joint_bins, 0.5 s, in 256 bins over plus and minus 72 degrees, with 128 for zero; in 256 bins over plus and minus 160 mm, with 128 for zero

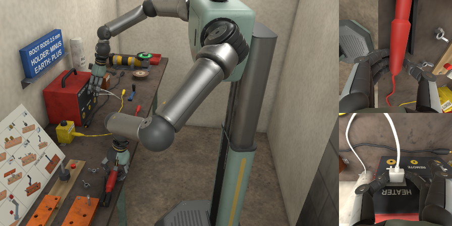R joints 78 58 -102 84 -55 -11 30, 582 -418 136, 24 -2 -97, 11 99 1, 27, tips 0 -20 143, 23 77 145, 0 24 146, -23 78 145. L joints 52 41 -91 100 -53 -37 -53, 450 158 24, 20 -8 -98, 97 -13 21, 26, tips 0 24 145, 23 -20 146, 0 -20 146, -23 -18 146. Torso joints 924. Base. Camera 328 1099 900, -9 -85 -53, -100 9 3

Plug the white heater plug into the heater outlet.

130 135 125 142 129 123 134 23 128 128 128 128 128 128 128 128 128 128 128 128 128 129 128 130 128 127 129 22 128 128 128 128 128 128 128 128 128 128 128 128 128 129 128 128
